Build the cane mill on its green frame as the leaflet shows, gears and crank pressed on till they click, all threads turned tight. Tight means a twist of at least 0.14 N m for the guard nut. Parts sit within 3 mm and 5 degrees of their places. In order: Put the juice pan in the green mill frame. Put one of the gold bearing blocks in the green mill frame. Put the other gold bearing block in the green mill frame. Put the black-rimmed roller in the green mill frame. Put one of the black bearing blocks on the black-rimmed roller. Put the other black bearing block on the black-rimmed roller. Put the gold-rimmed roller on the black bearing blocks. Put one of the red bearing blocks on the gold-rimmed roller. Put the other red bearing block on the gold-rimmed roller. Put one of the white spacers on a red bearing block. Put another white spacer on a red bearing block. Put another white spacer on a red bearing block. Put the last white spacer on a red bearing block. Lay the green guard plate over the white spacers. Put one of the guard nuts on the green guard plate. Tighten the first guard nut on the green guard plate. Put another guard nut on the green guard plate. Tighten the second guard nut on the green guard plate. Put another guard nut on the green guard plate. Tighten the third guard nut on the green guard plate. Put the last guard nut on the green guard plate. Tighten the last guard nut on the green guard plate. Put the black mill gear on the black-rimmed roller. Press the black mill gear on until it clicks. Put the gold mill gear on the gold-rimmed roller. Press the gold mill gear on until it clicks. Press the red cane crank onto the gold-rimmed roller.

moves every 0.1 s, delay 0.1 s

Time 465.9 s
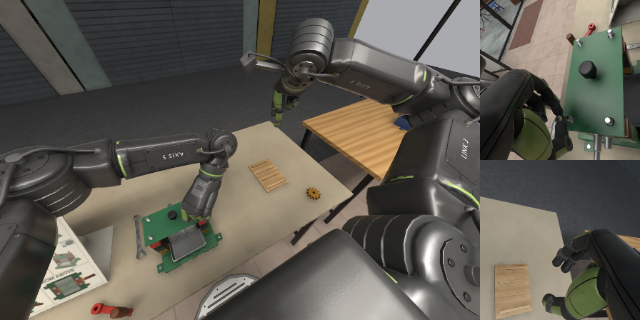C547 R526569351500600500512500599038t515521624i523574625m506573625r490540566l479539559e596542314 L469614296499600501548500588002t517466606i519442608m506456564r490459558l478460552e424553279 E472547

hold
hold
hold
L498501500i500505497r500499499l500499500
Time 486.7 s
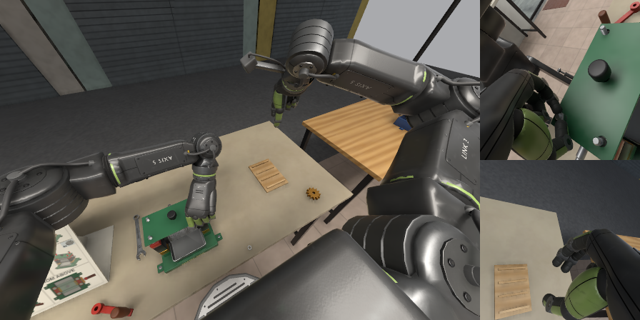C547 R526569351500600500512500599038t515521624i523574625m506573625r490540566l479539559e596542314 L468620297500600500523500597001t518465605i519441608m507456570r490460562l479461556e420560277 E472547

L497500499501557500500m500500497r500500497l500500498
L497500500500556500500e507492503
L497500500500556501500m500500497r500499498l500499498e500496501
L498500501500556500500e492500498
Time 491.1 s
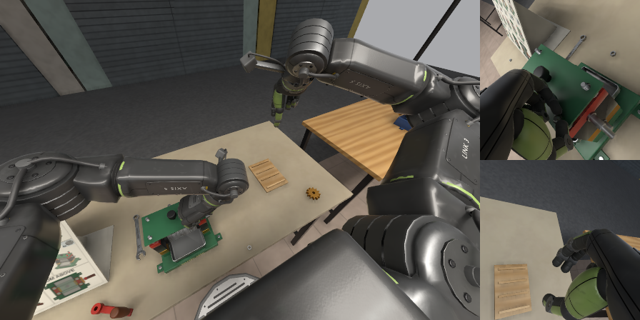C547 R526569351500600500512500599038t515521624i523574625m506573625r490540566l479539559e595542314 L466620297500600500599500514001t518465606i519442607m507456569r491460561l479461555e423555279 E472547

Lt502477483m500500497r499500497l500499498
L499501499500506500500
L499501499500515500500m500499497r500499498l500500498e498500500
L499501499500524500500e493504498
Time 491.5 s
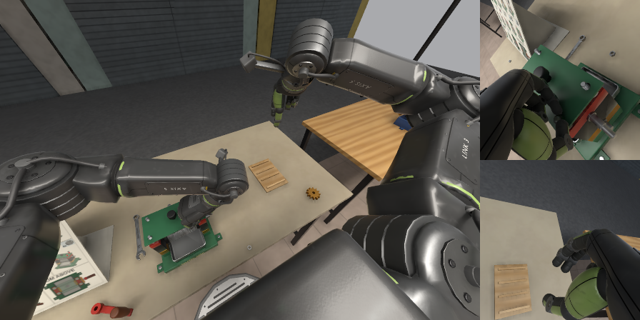C547 R526569351500600500512500599038t515521624i523574625m506573625r490540566l479539559e595542314 L466620297500600500599500511001t519465606i519442607m507456565r490460558l479459553e423555279 E472547

L498501499501530500500l500499499e490503497
Re502500499 L498501499501533500500r499499499e486505495
L498501499500534500500
L498501499500534500500
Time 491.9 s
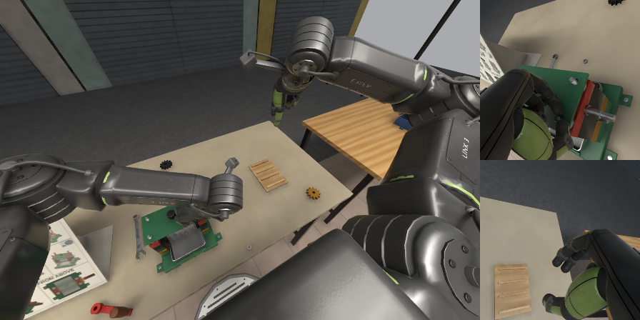C547 R526568351500600500512500599038t515521624i523574625m506573625r490540566l479539559e595542314 L466619297500600501595500469001t519465606i519442607m507455563r490459557l478459551e418556277 E472547

L498501499500534500500r500498499
L498501499500534500500
L498501499500534501500
L498501499500535501500
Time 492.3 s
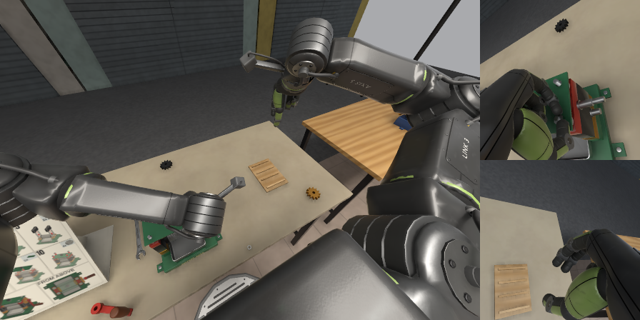C547 R526569351500600500512500599038t515521624i523574625m506573625r490540566l479539559e595542314 L466619298501600500568500427001t520466606i519442607m507455563r490457556l478458551e410550274 E472547

L497501499500535500500
L497501499500534500500
L498501499500533500500
L498501500500528500500
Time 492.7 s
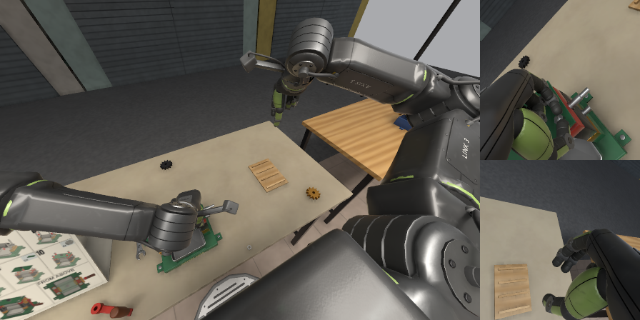C547 R526569351500600500512500599038t515521624i523574625m506573625r490540566l479539559e595542314 L466619298500600500523500403001t520465606i519442607m507455563r490457556l478458551e400545266 E472547

L497501499501521500500
L497501499501512500500
L497501500500505500500t500477485
Lt499488493i502512493
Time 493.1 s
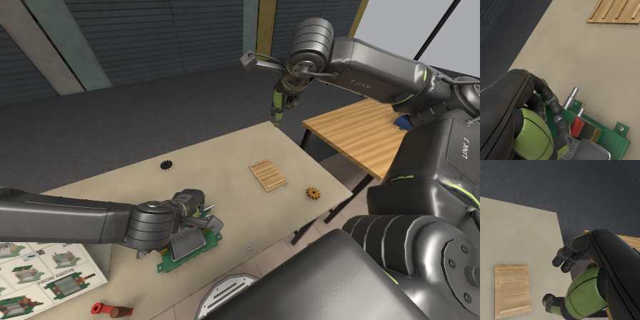C547 R526569351500600500512500599038t515521624i523574625m506573625r490540566l479539559e596542314 L466619298500600500492500400001t520465606i519442607m507455563r490457556l478458551e393543260 E472547

Lt500501500i500500501
Lt500503500i500498500
L497501499t500505500i500495500
Lt499507501i499492500m500501503r500502502l500501502
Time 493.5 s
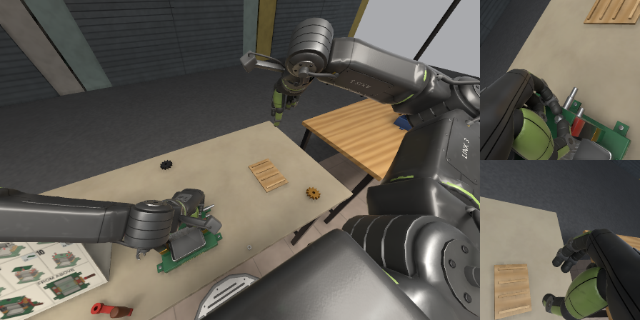C547 R526569351500600500512500599038t515521624i523574625m506573625r490540566l479539559e595542314 L466620298500600500490500400003t521467606i519442608m507455563r490457556l478458551e393543260 E472547

Lt498506500i499491500m500501507r500501504l501503503
Lt497505501i499493501m500502507r500502507l501502505
Lt497503500i499495501m500500506
Lt498500500i499498501m500500505r500501506l500500505
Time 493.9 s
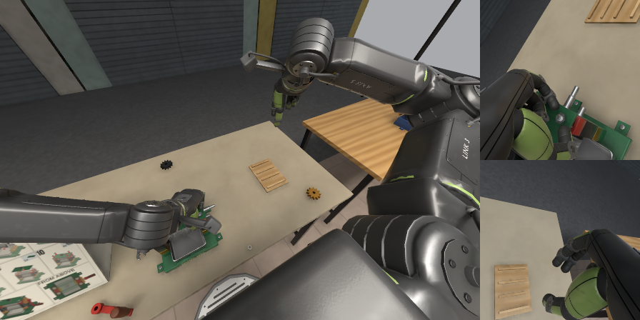C547 R526569351500600500512500599038t515521624i523574625m506573625r490540566l479539559e596542314 L466620298500600500491500400014t519474606i518433607m507457569r490459560l479461555e393543260 E472547

L500500499t500491497i501507498m500499502r500500502l500500502
Lt502482493i503516493m500499498r500500499l500499499
Lt503476489i504522488m500500497r500500497l501500497
Lt500505502i499494503m500500502r500500502l500500502
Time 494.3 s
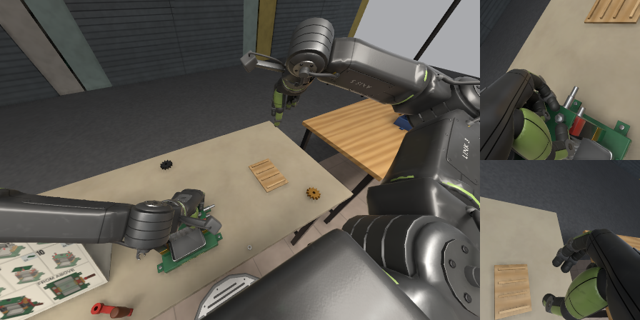C547 R526569351500600500512500599038t515521624i523574625m506573625r490540566l479539559e596542314 L466620298500600500491500400004t517468604i519440605m507456572r490459564l478461558e393543260 E472547

L500498499500496500500t500507502i498491504r500500502l500501503
L500497499500489500500t500509503i498493505r500500503l500500503
L500497498501489500500t500499500i500504500m499500500r500501500l501500500
Lt501487495i502515494m500500497r500500498l501499498
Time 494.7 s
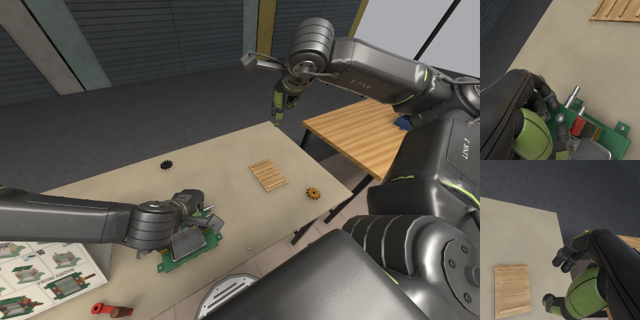C547 R526569351500600500512500599038t515521624i523574625m506573625r490540566l479539559e596542314 L466619298501600500498500400012t517473606i518434608m507456574r490459565l478461559e395543261 E472547

L500499498500499500500t502477489i504521487r500500497
Lt500502502i499495502m500500502r500500501l500500501
L499500498t500503501i499494502m500500502
L499501499t500504502i499493502m500500502
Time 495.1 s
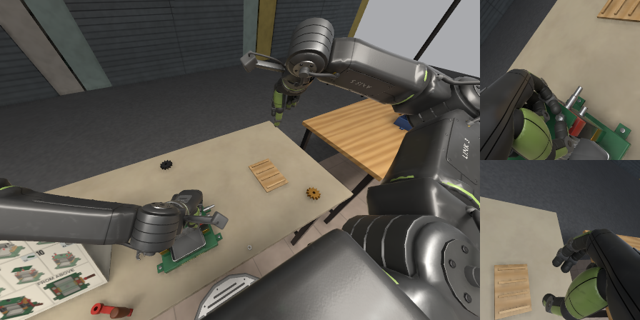C547 R526569351500600500512500599038t515521624i523574625m506573625r490540566l479539559e596542314 L466619298501600500503500400002t518466605i519441606m507457572r490460564l479460558e396544262 E472547

L500501499i500497501m500500501r500500501
Lt500501501
Li500500501
Lt500495500i500504501
hold
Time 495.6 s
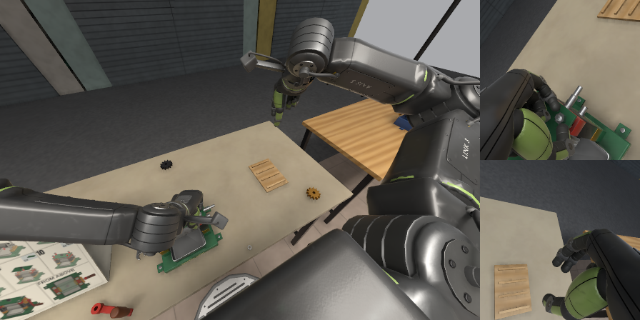C547 R526569351500600500512500599038t515521624i523574625m506573625r490540566l479539559e596542314 L466620298500600500503500400008t518470607i518436607m506457574r490460566l479461560e396544262 E472547

Li500505500
Lt500502500i501505500
Li501505500
Lt501497498i501504498m500500499
